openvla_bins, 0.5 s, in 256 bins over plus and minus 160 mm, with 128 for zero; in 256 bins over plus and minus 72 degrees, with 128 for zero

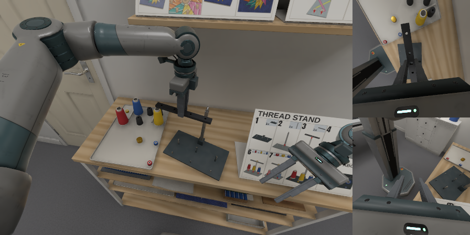R 296 224 461, -72 65 26, -36 -66 66, 49. L 25 -24 593, 0 71 71, 42 -64 64, 23. Base. Head 6 45. Camera 631, 0 -70 -71

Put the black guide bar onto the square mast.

128 128 128 128 128 128 97 164 115 100 128 132 131 1 128 128 128 128 128
